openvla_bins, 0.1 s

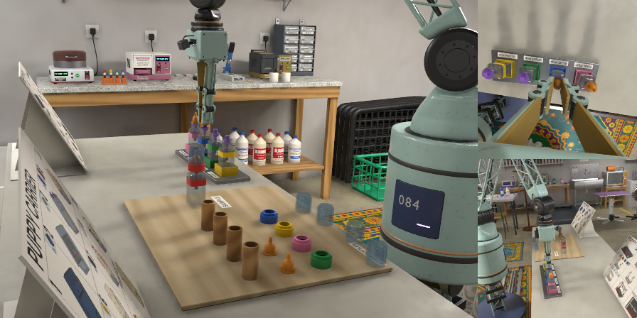R -97 -128 1497, -3 96 27, -42 -26 87, 16. Base. Camera 418, 3 -96 -26

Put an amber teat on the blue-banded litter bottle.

128 130 128 128 128 127 19 128 128 128
